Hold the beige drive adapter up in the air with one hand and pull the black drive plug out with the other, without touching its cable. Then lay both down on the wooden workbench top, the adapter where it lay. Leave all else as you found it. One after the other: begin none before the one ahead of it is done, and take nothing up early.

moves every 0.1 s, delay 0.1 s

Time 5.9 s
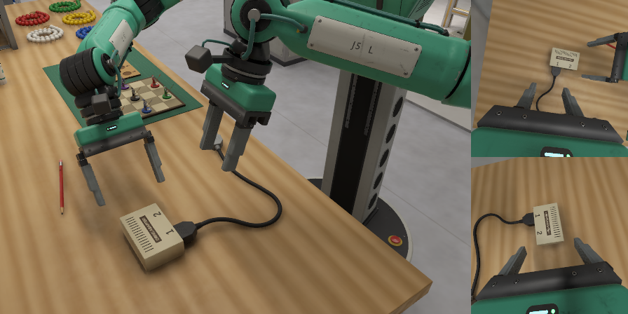C538 R454626387531582452416500445100e442580506 L493599376471594481445500584054e598563363

L501499501
hold
hold
R504507497
R507515492499501499500
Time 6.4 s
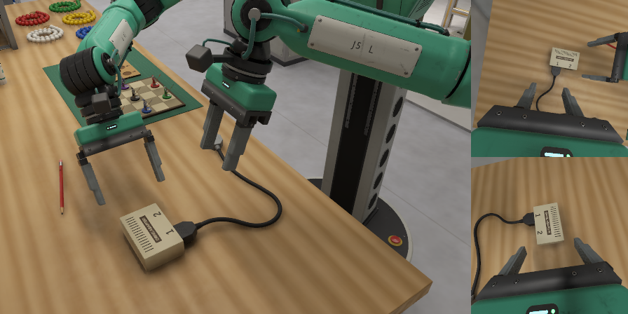C538 R454627387531582452416500445100e442580506 L493599376471594481445500584054e598563363

R508521489
R508521489
R508518490
R506514492
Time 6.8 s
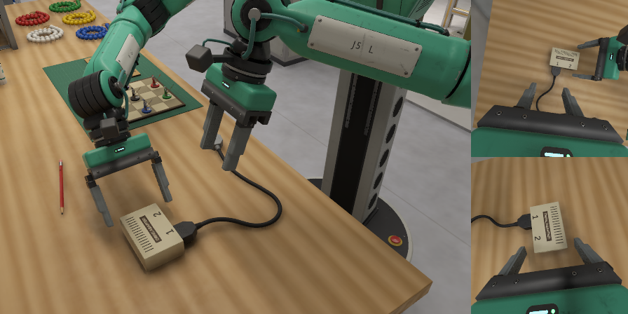C538 R457635383532582452416500446100e446584502 L493599376471594481445500584054e598563363

R505510495
R503506497
hold
R501499500
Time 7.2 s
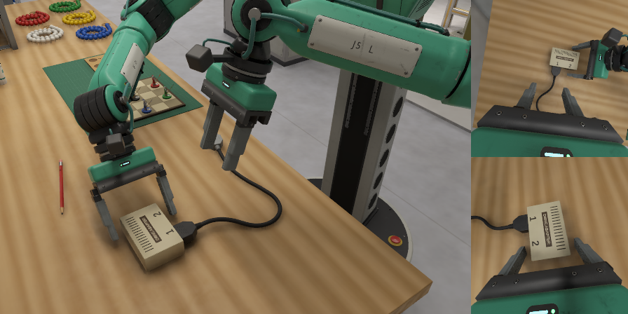C538 R459640380531582452416500446100e449586499 L493599376471594481445500584054e598563363

R501499501500500500460
R501499501500500500460
R501499500500500500460
R501499500500500500460
